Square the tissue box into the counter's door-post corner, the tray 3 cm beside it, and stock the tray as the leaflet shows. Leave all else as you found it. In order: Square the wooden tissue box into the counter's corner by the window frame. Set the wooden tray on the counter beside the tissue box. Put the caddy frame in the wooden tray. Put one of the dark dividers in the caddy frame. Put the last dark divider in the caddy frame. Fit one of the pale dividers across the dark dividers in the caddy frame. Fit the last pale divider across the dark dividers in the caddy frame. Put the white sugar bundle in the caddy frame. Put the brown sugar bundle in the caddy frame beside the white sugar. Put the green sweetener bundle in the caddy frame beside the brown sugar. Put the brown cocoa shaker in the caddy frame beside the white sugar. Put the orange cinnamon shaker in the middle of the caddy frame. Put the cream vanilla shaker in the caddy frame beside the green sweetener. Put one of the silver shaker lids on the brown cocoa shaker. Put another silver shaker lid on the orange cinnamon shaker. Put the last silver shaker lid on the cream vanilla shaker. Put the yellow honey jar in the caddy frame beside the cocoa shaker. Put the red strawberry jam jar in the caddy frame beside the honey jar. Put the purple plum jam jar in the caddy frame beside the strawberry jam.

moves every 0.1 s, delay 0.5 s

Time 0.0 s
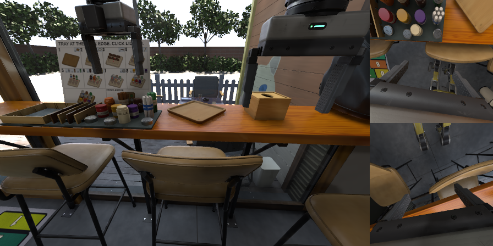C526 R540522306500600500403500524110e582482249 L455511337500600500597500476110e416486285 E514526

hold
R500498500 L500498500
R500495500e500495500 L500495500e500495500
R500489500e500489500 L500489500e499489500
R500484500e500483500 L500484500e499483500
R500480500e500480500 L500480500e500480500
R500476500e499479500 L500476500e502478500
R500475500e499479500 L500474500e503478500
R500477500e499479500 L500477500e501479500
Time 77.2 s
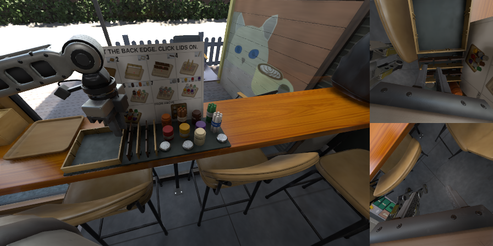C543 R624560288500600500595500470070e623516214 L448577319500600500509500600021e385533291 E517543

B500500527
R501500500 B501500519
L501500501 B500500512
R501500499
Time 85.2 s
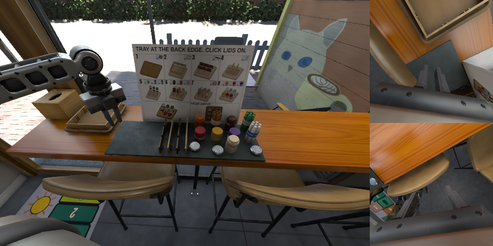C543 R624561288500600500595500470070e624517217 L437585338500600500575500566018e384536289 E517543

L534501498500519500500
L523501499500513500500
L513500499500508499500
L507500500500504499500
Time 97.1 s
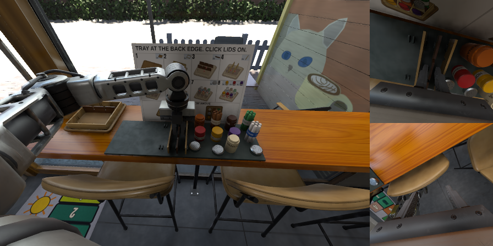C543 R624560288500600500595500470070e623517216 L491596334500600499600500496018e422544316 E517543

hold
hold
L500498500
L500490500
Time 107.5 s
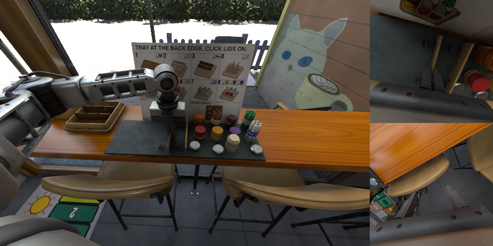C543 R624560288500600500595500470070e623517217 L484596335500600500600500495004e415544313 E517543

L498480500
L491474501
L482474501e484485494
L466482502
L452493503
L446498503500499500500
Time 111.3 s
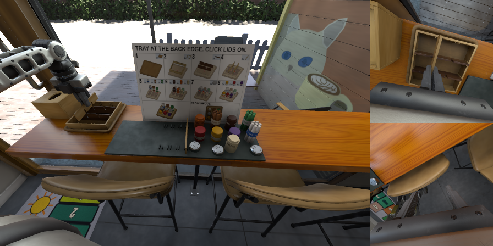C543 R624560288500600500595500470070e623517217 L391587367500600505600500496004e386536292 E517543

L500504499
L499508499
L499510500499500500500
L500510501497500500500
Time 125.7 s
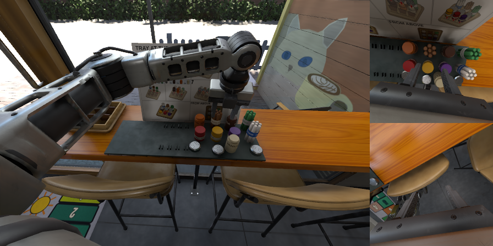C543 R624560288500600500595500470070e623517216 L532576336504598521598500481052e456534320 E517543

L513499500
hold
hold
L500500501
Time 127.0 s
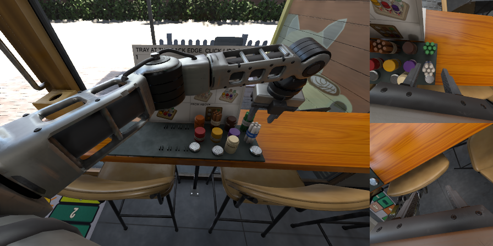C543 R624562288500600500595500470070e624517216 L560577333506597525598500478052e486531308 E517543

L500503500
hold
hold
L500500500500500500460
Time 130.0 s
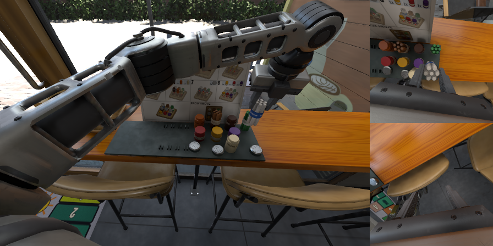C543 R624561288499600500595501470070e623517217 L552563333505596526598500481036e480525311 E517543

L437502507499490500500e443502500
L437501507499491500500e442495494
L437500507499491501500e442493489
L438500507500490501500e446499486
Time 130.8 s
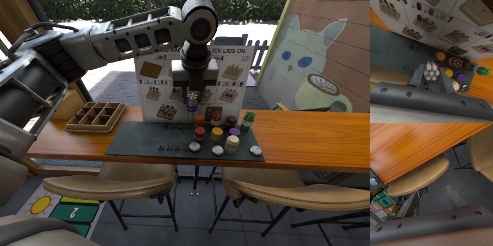C543 R624562288499600500595500470070e624517216 L502563339499597526600499507036e433524319 E517543

L439501509500490501500
L439502511500491500500
L439504514500491500500
L441505518500490501500
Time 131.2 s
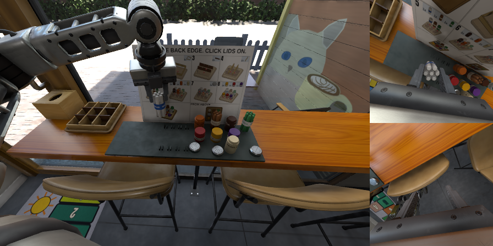C543 R624562288499600500595501470070e624517216 L472563342495597525597499523036e410525311 E517543

L443507522500490501500
L445508526500490500500
L446510529501491500500e494500491
L448511532501491501500
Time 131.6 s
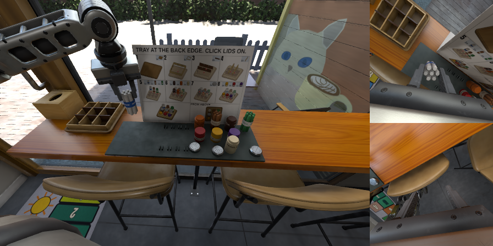C543 R624562288499600500595501470070e624517216 L446563346491597524593499536036e392528299 E517543

L449512533501491501500
L451513534500491500500
L453512533500491500500
L457510530501492501500
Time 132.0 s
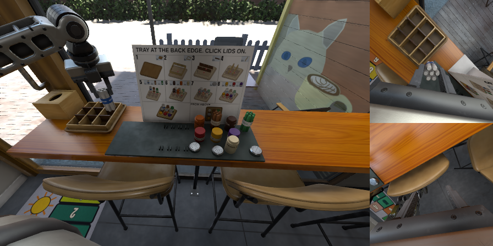C543 R624562288499600500595501470070e624517216 L424566355488597522588500548036e384530290 E517543

L466508523501494501500
L477506517501496501500
L487503511501497501500
L495501507
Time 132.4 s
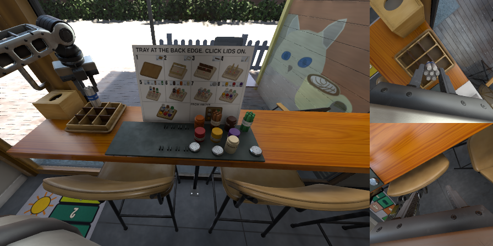C543 R624562288500600500595500470070e624517216 L399572370485597520579500561036e385531291 E517543

L499500503
hold
L500500500
hold
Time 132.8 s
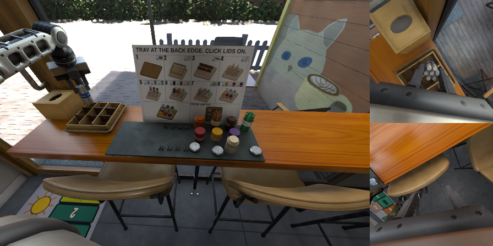C543 R624562288500600500595500470070e624517216 L385576379483597519574500567036e390532297 E517543

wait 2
L500507500
L500514500
L500520500
L500521500
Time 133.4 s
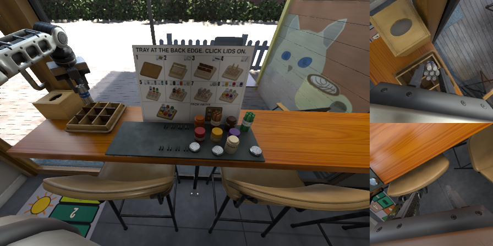C543 R624562288500600500595500470070e624517216 L384576380482596519573500568036e391532298 E517543

L500517500
L500512500
L500507500
L500504500500500500512
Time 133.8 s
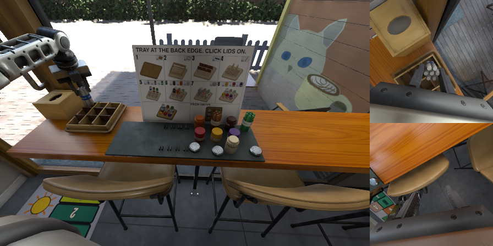C543 R624562288500600500595500470070e624517216 L384580380482596519573500568036e391533298 E517543

hold
hold
hold
L500498500
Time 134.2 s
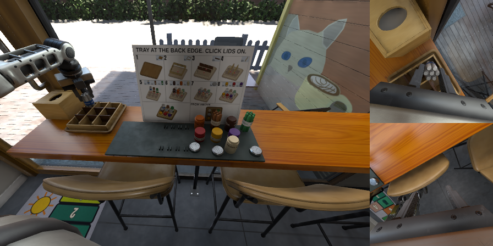C543 R624562288500600500595500470070e624517216 L384587380482597519573500568036e391535298 E517543

L500490500
L502480499
L510473493
L521473486
L535483476e487494486
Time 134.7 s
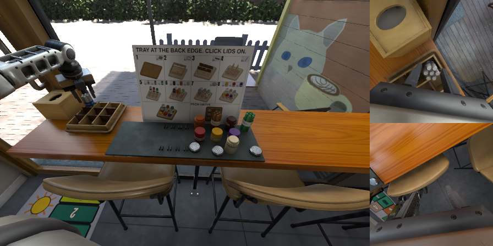C543 R624562288500600500595500470070e624517216 L384587380482597519573500568048e391535298 E517543

L547495468500500499504e487498484
L552502464e490500486
L553503463e495501492
L554502465499500500500e499500498
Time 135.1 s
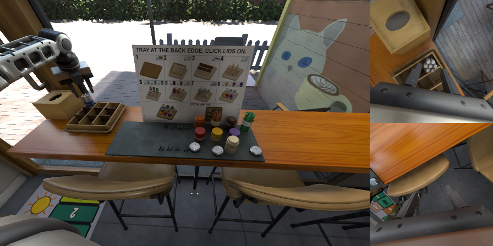C543 R624562288500600500595500470070e624517216 L387578378482596519574500568048e390533297 E517543

L555502466e504500505
L558502471e511499514
L561502476
L563502482
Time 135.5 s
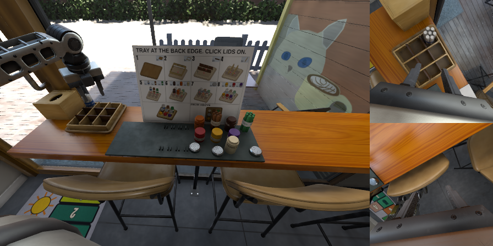C543 R624562288500600500595500470070e624517216 L404576367482596520574499568052e385533291 E517543

L563502487
L564502493e541499533
L564501498e547496533
L564500501
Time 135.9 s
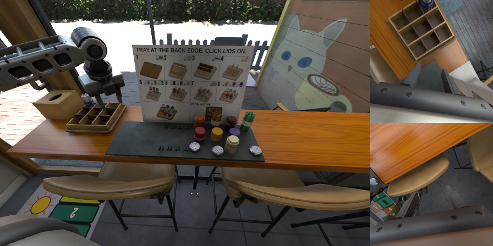C543 R624562288500600500595500470070e624517217 L428576353482596520574500568052e386532292 E517543

L564501502
L565501502
L564501502
L564501502
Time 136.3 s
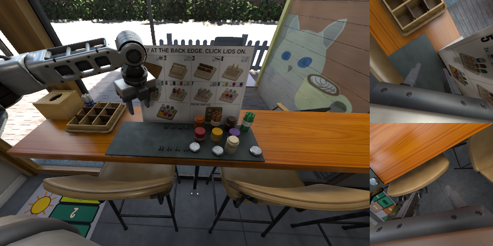C543 R624562288500600500595500470070e624517216 L459577347482596519573500568052e400533306 E517543

L564501502e561497505
L563501502e560494499
L559500503
L548500502
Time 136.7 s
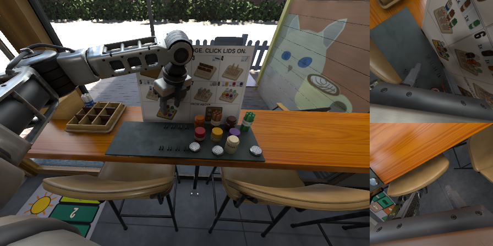C543 R624562288500600500595500470070e624517216 L487577348482597519573501568052e424532318 E517543

L536500502
L522501502
L511501502
L504500501
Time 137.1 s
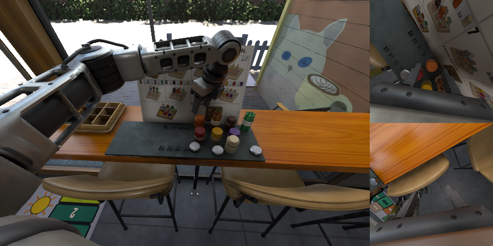C543 R624561288500600500595500470070e624516216 L514576348482597519573501568052e451530320 E517543

hold
hold
hold
hold
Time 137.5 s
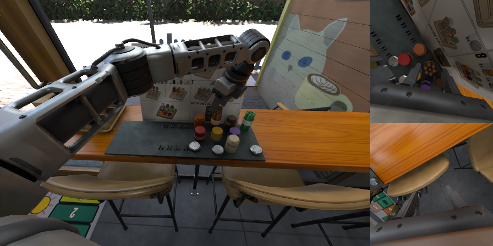C543 R624561288500600500595500470070e623517217 L527576349482597519573501568052e468529316 E517543

L498509499
L497518497
L497521497
L499518499
L500513500
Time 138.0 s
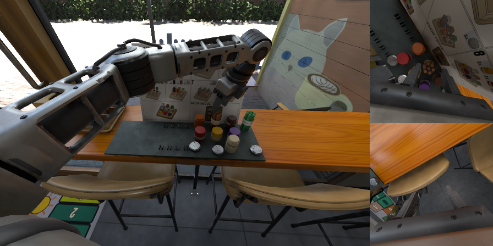C543 R624561288500600500595500470070e623517217 L528576349482597519574500568052e469529316 E517543

L500507500500500500460
L500503500500500500460
L500501500500500500460
hold
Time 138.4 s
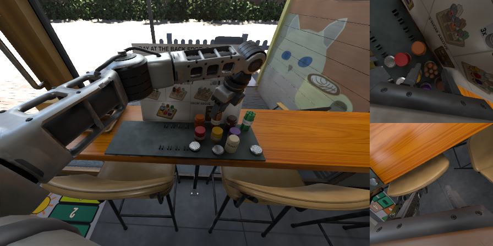C543 R624561288500600500595500470070e624517216 L527583348482597519574500568052e468533317 E517543

hold
hold
L500499500
L500490500
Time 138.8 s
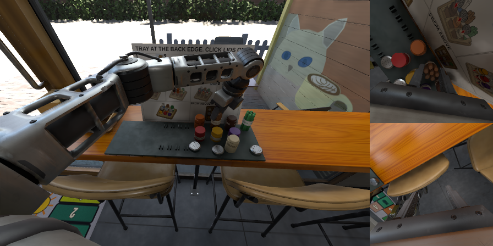C543 R624561288500600500595500470070e624517217 L527586348482597519574500568036e468535317 E517543

L500479500e501487500
L498466500e498479500
L491459500
L473468500e472480506
L454482499e452483509
L441493499e440485507
L437498499e438488502
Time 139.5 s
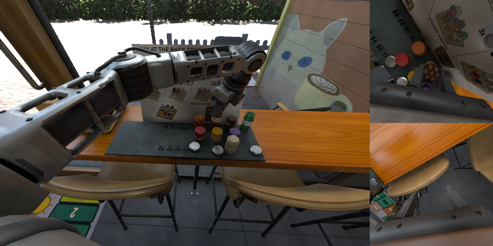C543 R624562288500600500595500470070e624517216 L527581348482597519574500568036e468533317 E517543

L437500498e438495497
L437501498e439500492
L436501498
L436500498
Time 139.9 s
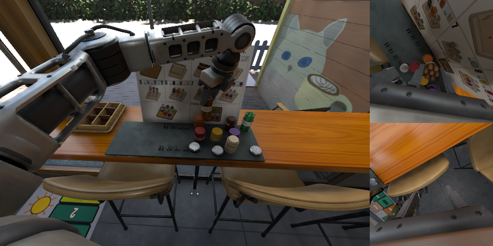C543 R624562288499600500595501470070e623517216 L516569348483596520574499568036e456524319 E517543

L436500499
L437501499
L437501501
L438501505e457503468
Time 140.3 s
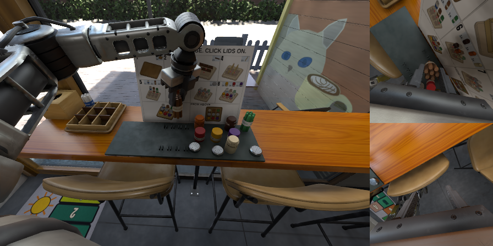C543 R624562288499600500595501470070e624517216 L486569347483597520574499568036e429522318 E517543

L439502511
L441503517
L443505524
L446506530
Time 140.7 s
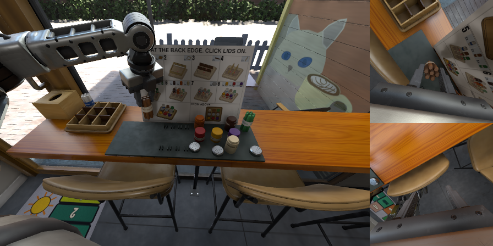C543 R624562288499600500595501470070e624517216 L459569347483597519574500568036e405524309 E517543

L449507536
L452507539
L456507540
L461506537
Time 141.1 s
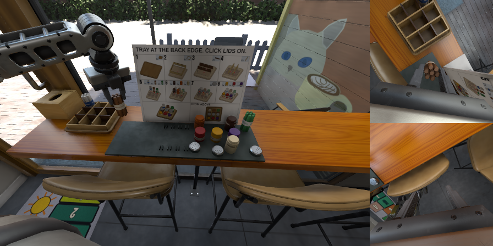C543 R624561288499600500595501470070e624517216 L433570352483597519574500568036e390527296 E517543

L470505529
L480504520
L489502513
L495501507
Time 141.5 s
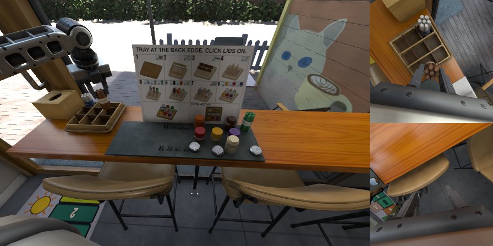C543 R624561288500600500595500470070e624517216 L411573367483597518574500568036e387529293 E517543

L498500503
hold
hold
hold
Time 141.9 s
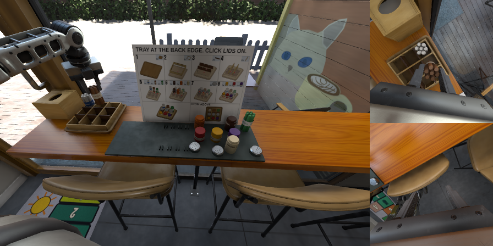C543 R624561288500600500595500470070e624517216 L399575378482597519574500568036e391529298 E517543

hold
L500507500
L500514500
L499520500
L499521500
L500517500
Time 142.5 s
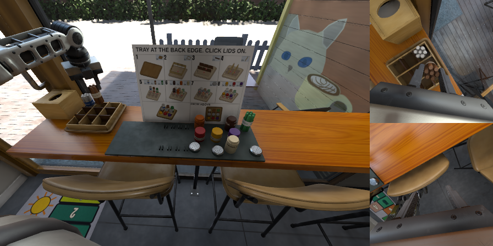C543 R624562288500600500595500470070e624517216 L398575380482597519574500568036e392530299 E517543

L500512500
L500508500
L500504500500500500512
L500501500
